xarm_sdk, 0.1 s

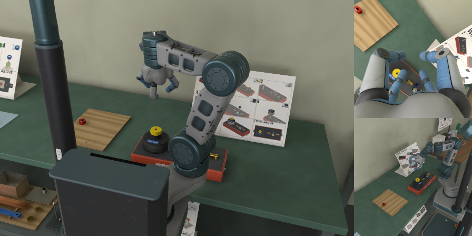R 453 96 281, 55 12 -82, 7 -99 -10, 54, tips 0 -37 157, 36 0 157, 0 37 157, -37 0 158. Base. Camera -602 -228 816, 83 19 -52, 25 -97 5
arm.set_servo_cartesian([452.7, 96.0, 281.2, -173.1, -33.8, 0.3])
arm.set_gripper_position(288)
arm.move_thumb(0.0, -36.5, 157.2)
arm.move_index(36.0, 0.0, 157.1)
arm.move_middle(0.0, 36.7, 157.1)
arm.move_ring(-36.8, 0.0, 157.6)
base.move(0.0, 0.0, 0.0)

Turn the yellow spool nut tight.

arm.set_servo_cartesian([468.4, 99.5, 297.8, -172.2, -38.9, -0.7])
arm.set_gripper_position(287)
arm.move_thumb(0.0, -36.4, 157.1)
arm.move_index(36.7, 0.0, 157.2)
arm.move_middle(0.0, 36.8, 157.1)
arm.move_ring(-36.6, 0.0, 157.6)
